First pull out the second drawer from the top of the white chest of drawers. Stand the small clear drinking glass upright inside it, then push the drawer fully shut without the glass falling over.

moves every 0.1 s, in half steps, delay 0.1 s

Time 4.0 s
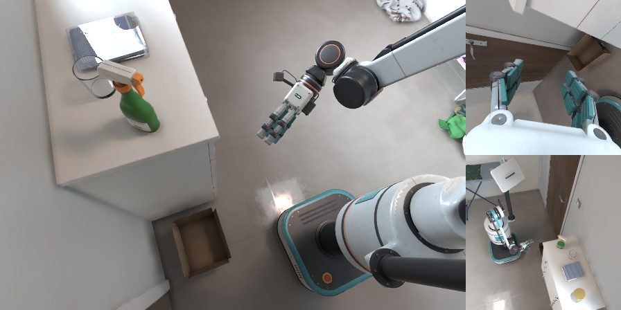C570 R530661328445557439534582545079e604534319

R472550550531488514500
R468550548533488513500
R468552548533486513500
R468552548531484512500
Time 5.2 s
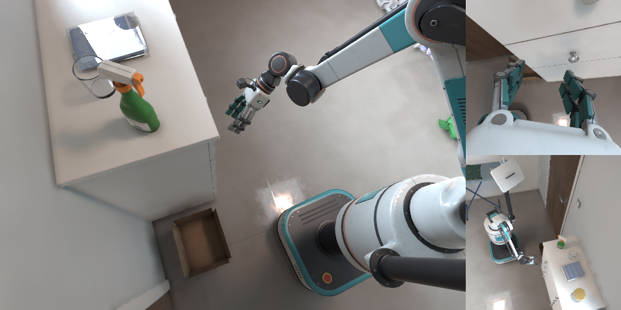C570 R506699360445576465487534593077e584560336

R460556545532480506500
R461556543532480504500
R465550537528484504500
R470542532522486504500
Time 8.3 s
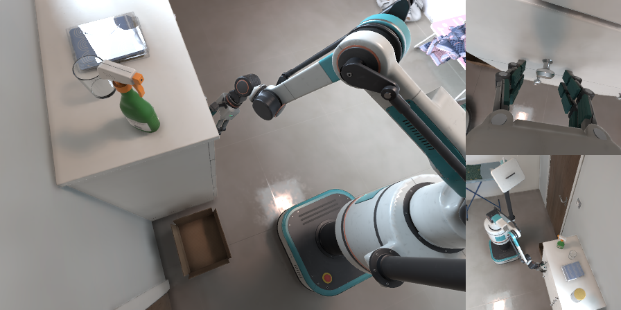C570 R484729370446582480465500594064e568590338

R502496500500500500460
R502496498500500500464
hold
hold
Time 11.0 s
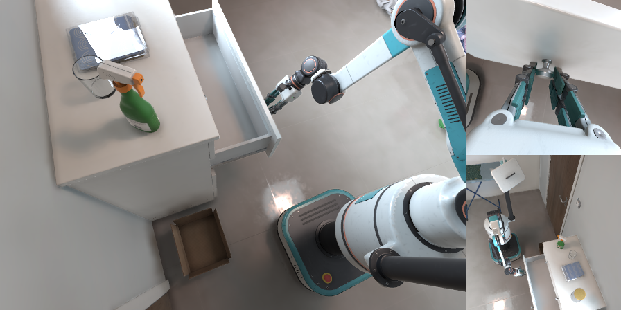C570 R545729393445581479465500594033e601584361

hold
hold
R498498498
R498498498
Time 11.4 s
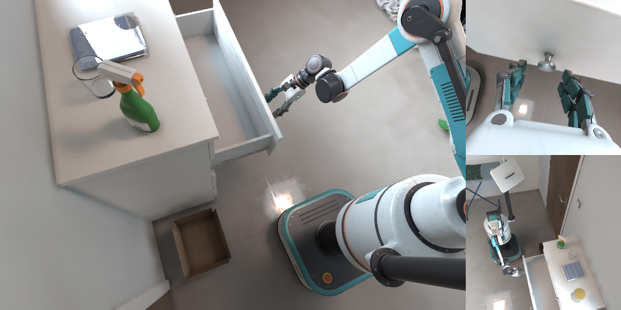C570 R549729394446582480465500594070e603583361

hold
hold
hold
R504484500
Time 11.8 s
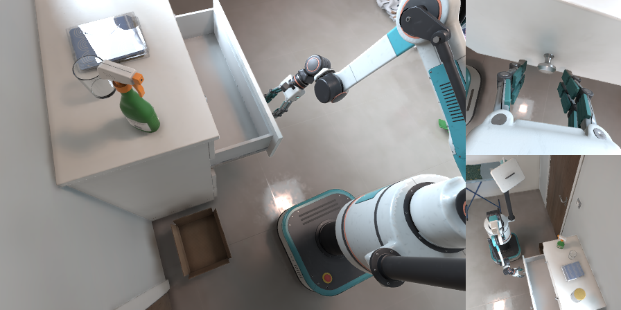C570 R548729394446582480465500594070e603583361

R506468502
R510442503
R512420503
R512404503
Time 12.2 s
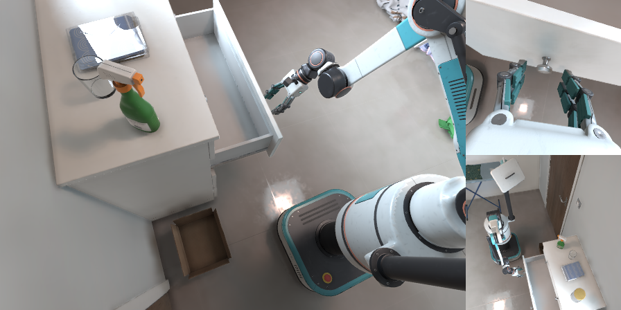C570 R549720395446582480465500594070e604577359

R512396503
R508392501498502502500
R498394500498502502505
R478398496
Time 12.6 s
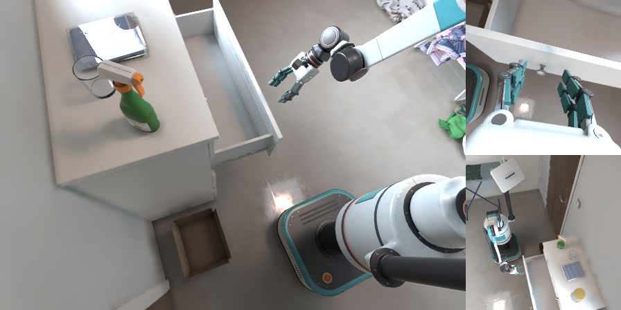C570 R551697395446582480465501594070e609559351

R459404491502502502511
R437416485500502504500
R425426480500500504506
R417432480
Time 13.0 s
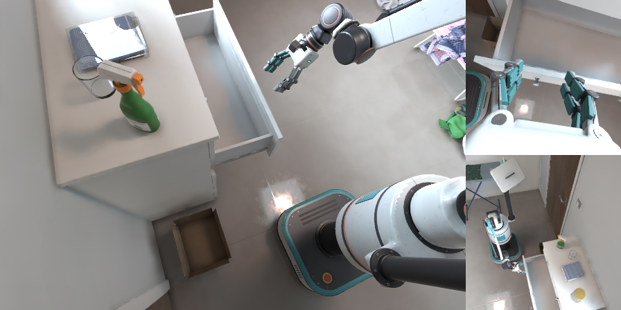C570 R541678393445581480466500594084e610545339

R417432480500502502505
R417434480
R417434480500502504505
R417434478
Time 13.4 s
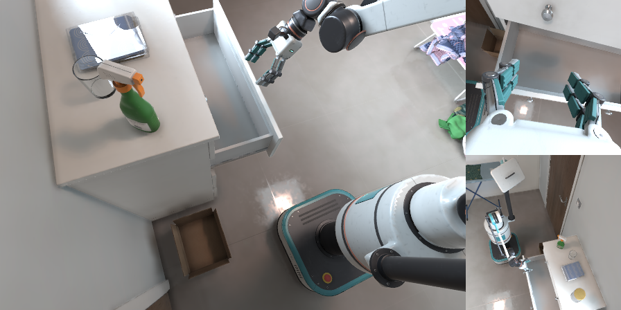C570 R522663389445581480467500594096e606539329

R417436478500502504504
R415440478
R413442479500502504503
R411444477
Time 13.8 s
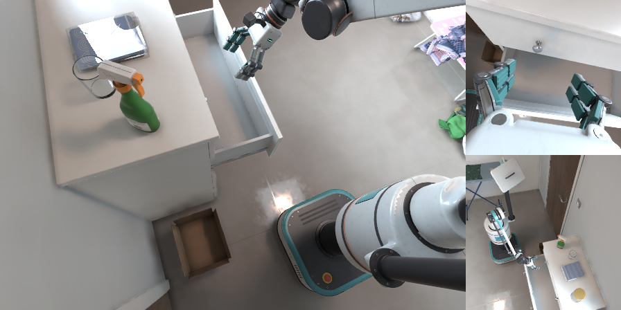C570 R503650384444581480467500595105e602536322

R412446475500502504500
R410448473500502506500
R408450473500502506504
R408456475
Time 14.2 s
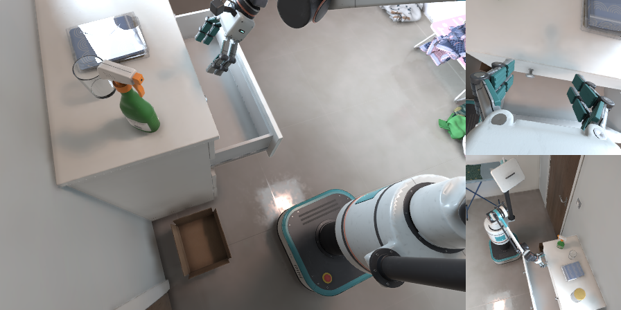C570 R483639379442580481468500595109e597536317

R408458475500502504500
R406460473500504504500
R406462471500504504500
R404466471500502506500
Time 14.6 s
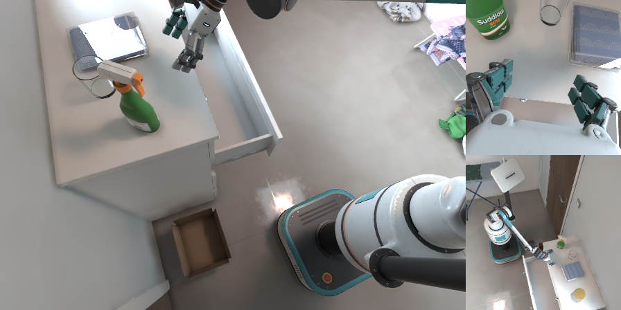C570 R461630373441579482470500595111e589539315

R404468473500502506500
R404466473
R404466471500502504500
R406468471500504506500
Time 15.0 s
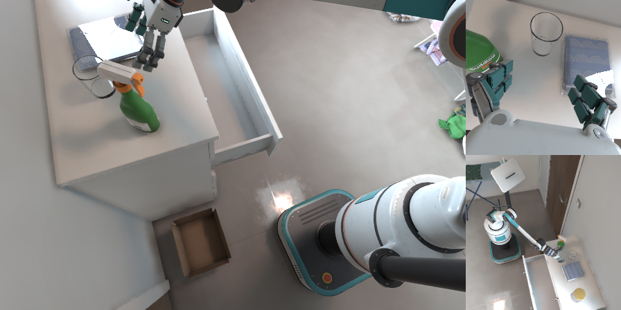C570 R440623367440578482471500596111e579547314

R410470471
R424474470500502504500
R440482471
R463488479
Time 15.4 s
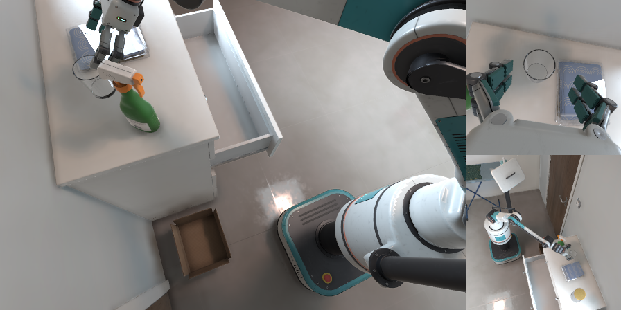C570 R421618361438577483473500596111e568558313

R481492487
R494494494
hold
hold
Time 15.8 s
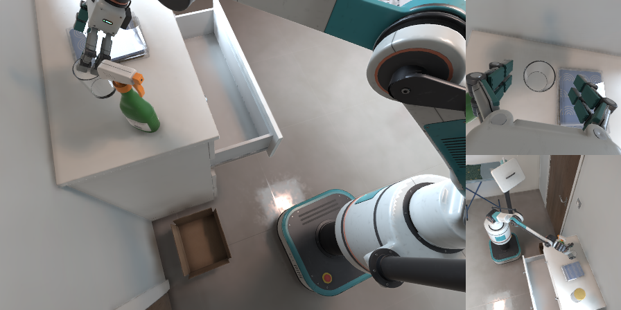C570 R417617358438576483473500596111e564562312

R498498498500504500500
R492500495500508496500
R485502489501514492500
R479506484503520490500
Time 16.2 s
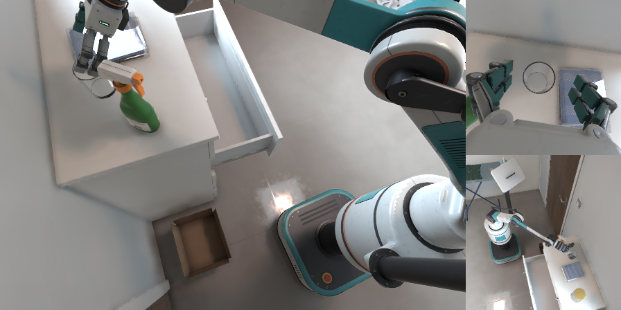C570 R415618358438578486477500597111e563563312

R479522486503520490500
R483540491503516492500
R488550495
R496548498500502500500
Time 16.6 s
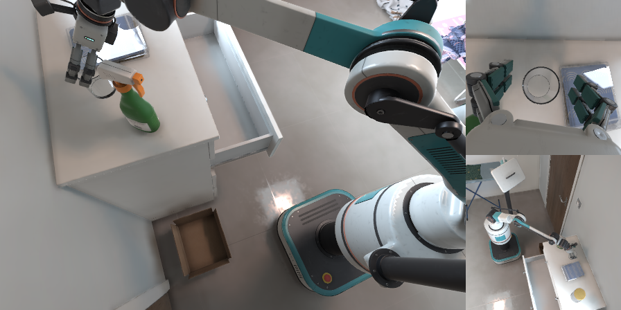C570 R410625355443582495490500600111e559569309

R502536498
R502520498
R502506498
hold
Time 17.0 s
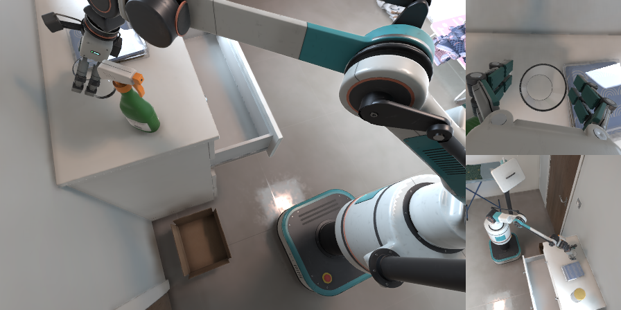C570 R409633355442581495491500600111e557571309

R502496498500500500460
R502496498500500500460
R504496498500500500460
R504496498500500500460
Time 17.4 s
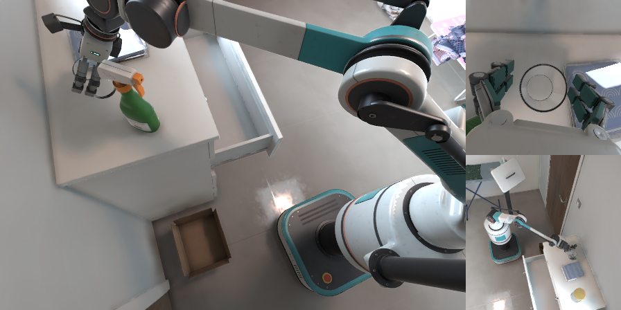C570 R409633355442582495491500600100e557571309

R502496500500500500460
R502498500500500500490
R502496498500500500490
R502496498500500500490
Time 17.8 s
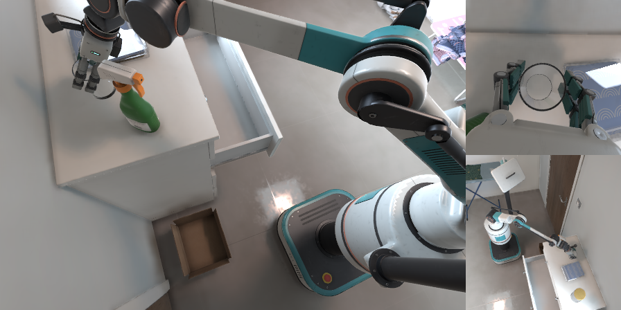C570 R409633355442582495491500600075e557571309

hold
hold
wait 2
R504488498
R504476496
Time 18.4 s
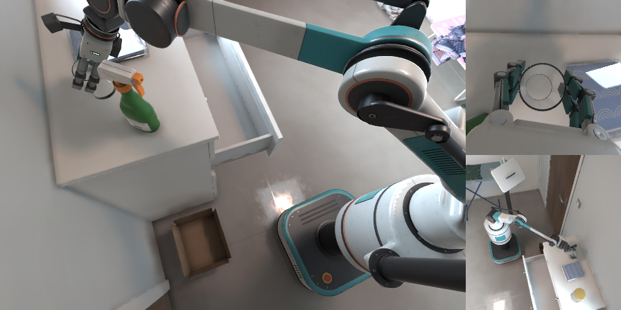C570 R409633355443582495491500600075e557572309

R504454494500502500500
R508436495
R524422500500504500500
R543418509500506502500
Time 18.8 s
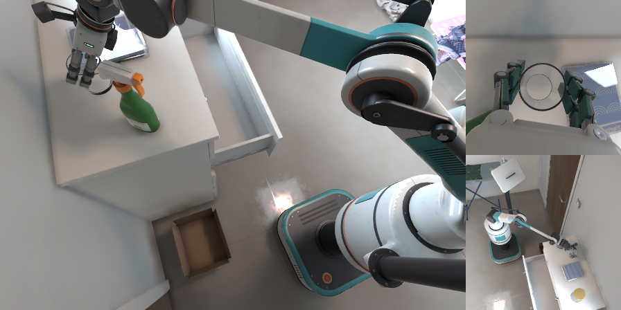C570 R410625354443582495491500600075e558569308

R570442523500506502500
R589474537500506500500
R597496543500508500500
R597506543500508498500
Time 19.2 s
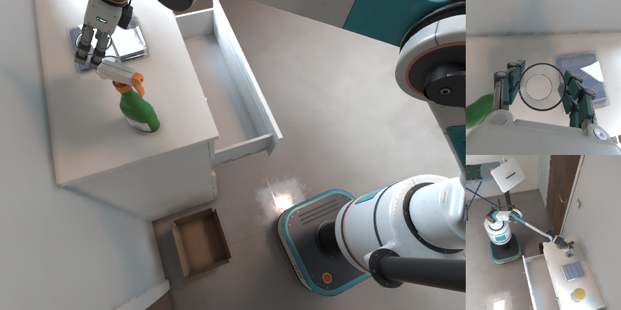C570 R423613359442581498496500600075e570552307

R597510543500508498500
R597512543500510498500
R599512544500514498500
R599514544500518498500
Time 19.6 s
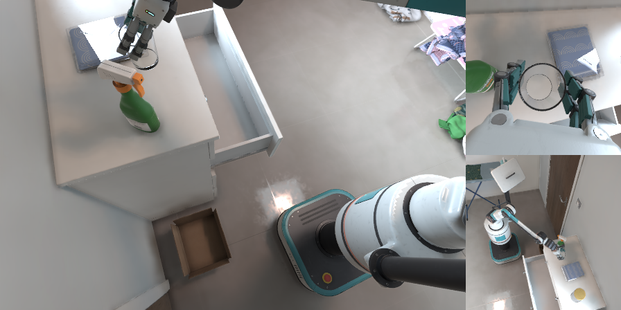C570 R444616369442581502503500600075e584539307

R597516543500520498500
R597516541500522500500
R597518541500524500500
R597520543500528498500
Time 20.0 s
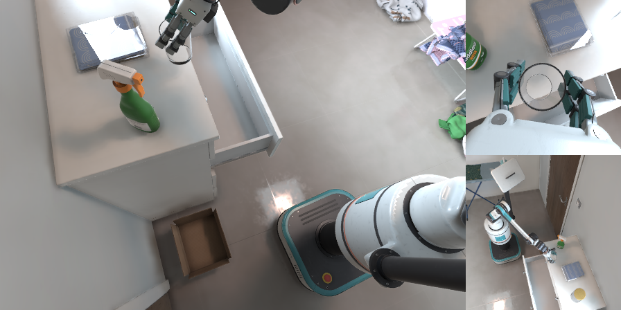C570 R466621379443581510518500598075e595531305

R593528543500530498500
R587538539500528498500
R576556534500528498500
R560574527500528498500
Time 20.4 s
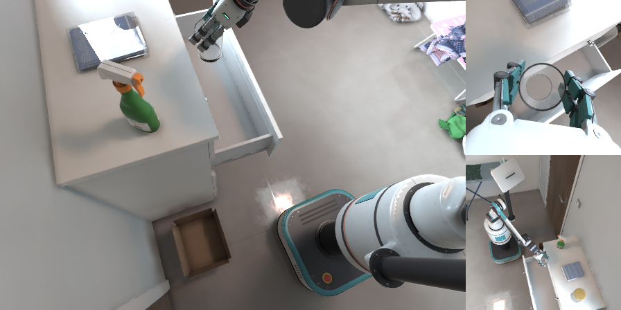C570 R486628388446581522539500592075e603527304

R541590517500526498500
R525598510500522498500
R514600505500518500500
R510600503498514500500
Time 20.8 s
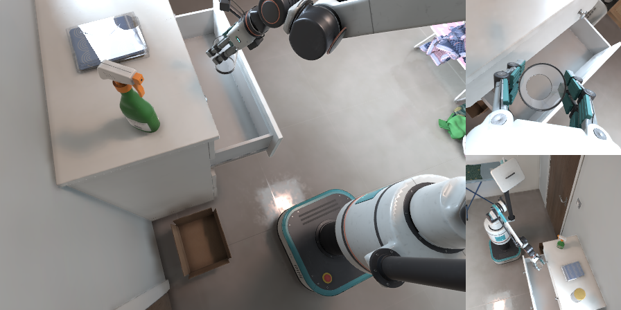C570 R496648393452581533556500583075e599531309

R508598501498510498500
R508592501500508498500
R506576498
R504560498
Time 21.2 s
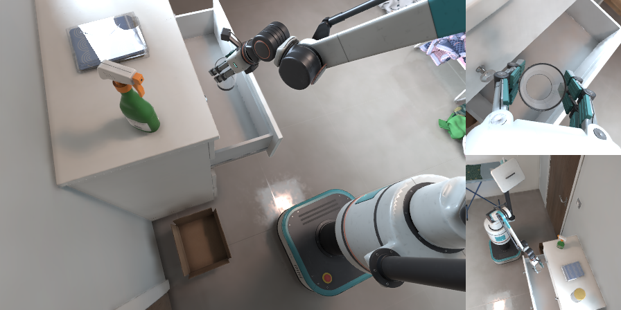C570 R497671393455581537563500578075e589541317

R502540498
R502522500
hold
R502496498
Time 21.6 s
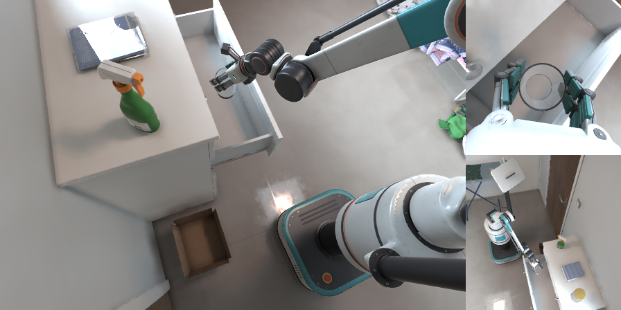C570 R497681393455581537563500578075e584547321

hold
hold
R502506500
R502522500
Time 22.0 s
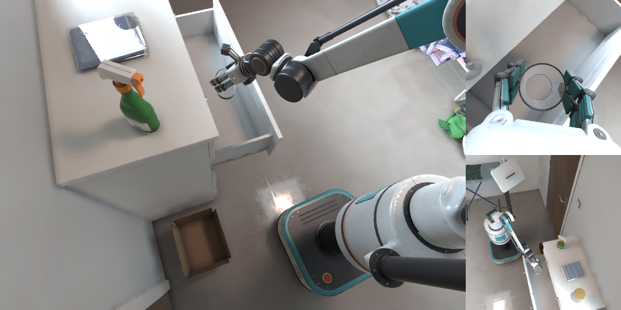C570 R497682393455582537563500578075e584547321

R502542500
R502558498
R500570498
R498574496
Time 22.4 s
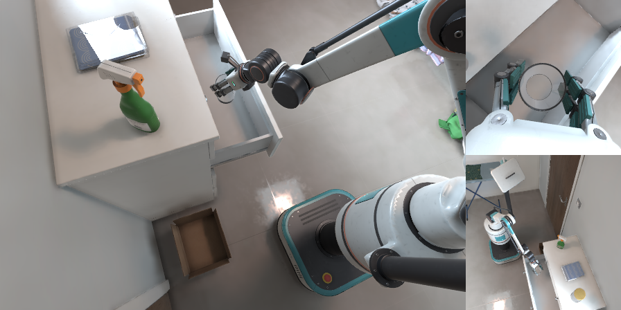C570 R497691393455581537563500578075e579554325

R498574496
R500570496
R500562498
R500554498
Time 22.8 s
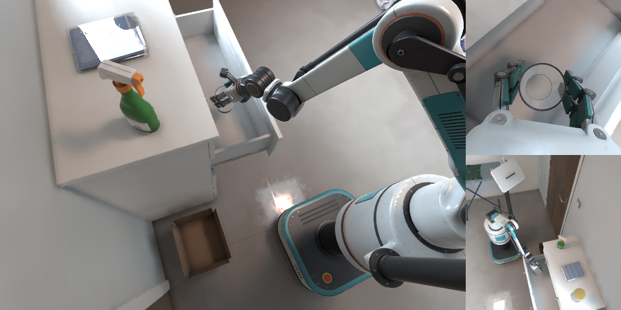C570 R496709393455581537563500578075e572568330

R502546498
R502536498
R502528498
R502522498
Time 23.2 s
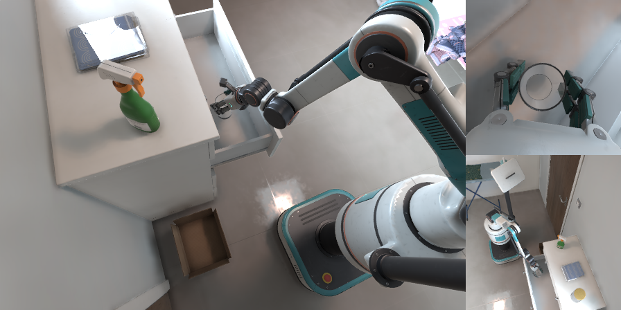C570 R496720393455581537563500578075e569578333

R502516500
R502512500
R502508500
R502502498500500500524
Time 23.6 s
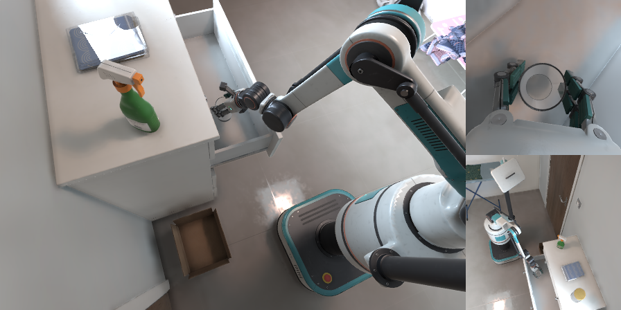C570 R496726393455582537563500578075e567582334

hold
R500500500
hold
hold
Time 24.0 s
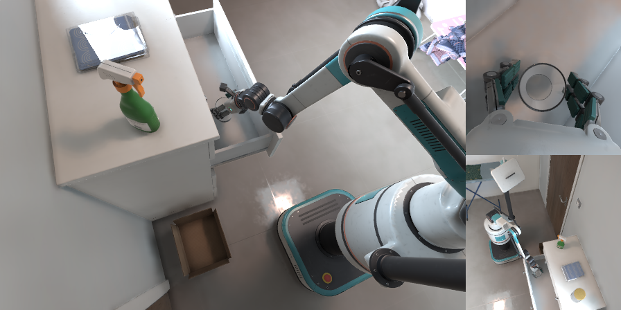C570 R496727393455582537563500578100e567583334

hold
hold
hold
R502484500
R504468500
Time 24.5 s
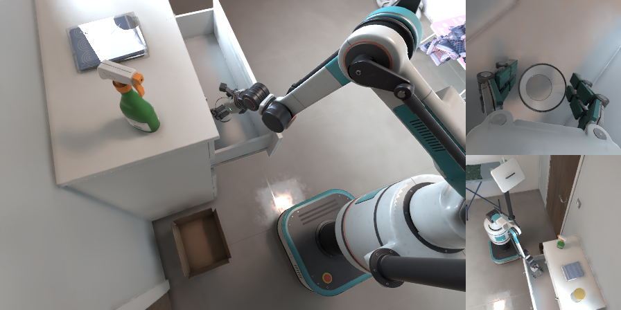C570 R496726393455582537563500578099e567583334

R504442500
R506418500500498500490
R512404501500492500500
R518398503500486502476
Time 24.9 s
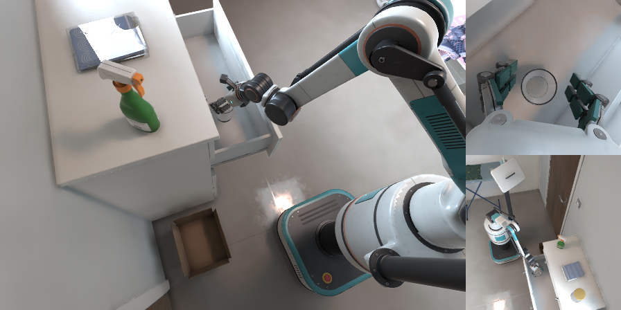C570 R497712393455582536562500579098e571573332

R527398508500480502500
R539406511500472502489
R555434516502466504500
R567466519502464504488
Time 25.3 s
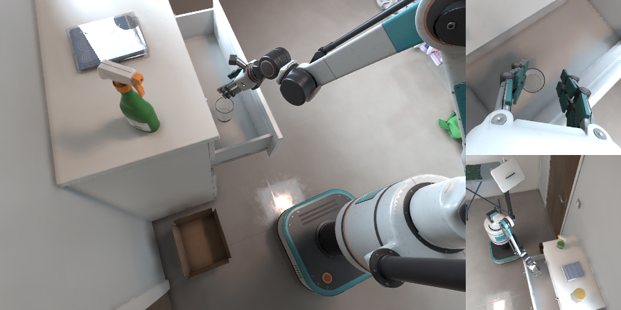C570 R504692395449582527547500588063e583555329

R575488522500464504500
R576498524500462502490
R578500524502462502500
R579502522500462502489
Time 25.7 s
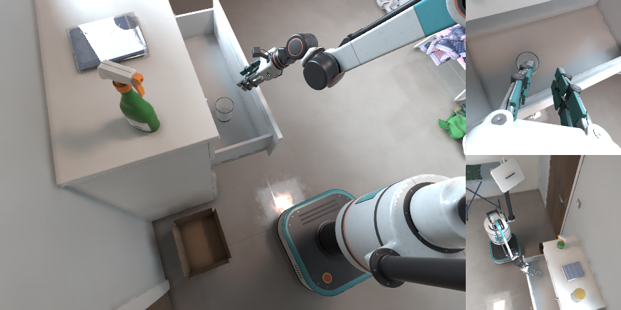C570 R520690400442580512520500598043e594552336

R579502522500464502500
R578502524500464502468
R577506522500462502500
R571516519500464500500
